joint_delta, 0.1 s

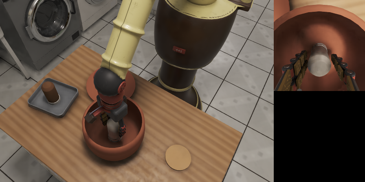R joints 7 41 27 74 0 38 -167, 688 -84 104, 0 0 -100, 35 94 0, 62. Torso joints 355. Camera 989 115 864, -52 -21 -83, -42 91 4

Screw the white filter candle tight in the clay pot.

R500501499499500501501460
